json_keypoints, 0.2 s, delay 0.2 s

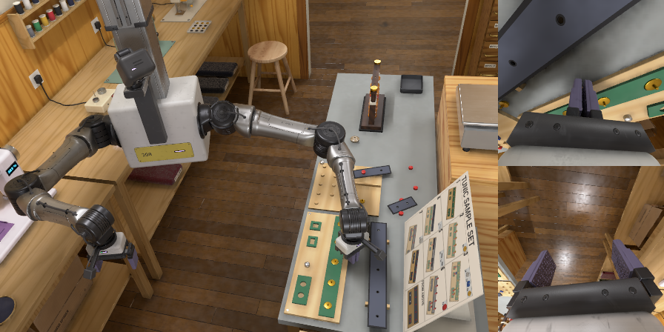R 576 -71 237, 0 0 -100, 0 -100 0, 94. L 470 614 30, 0 0 -100, 55 -84 0, 3. Base. Camera 1348 426 1243, -74 -8 -66, 1 99 -12
{"right": {"points": [575.7, -71.3, 356.7, 575.8, -14.3, 236.7, 575.7, -128.3, 236.7]}, "left": {"points": [470.1, 614.2, 149.6, 476.6, 604.5, 29.6, 463.7, 624.1, 29.6]}, "base": [0.0, 0.0, 0.000]}

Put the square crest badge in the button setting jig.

{"right": {"points": [575.7, -71.3, 356.7, 575.7, -14.3, 236.7, 575.7, -128.3, 236.7]}, "left": {"points": [469.9, 614.1, 160.7, 475.5, 605.9, 40.7, 464.5, 622.6, 40.7]}}
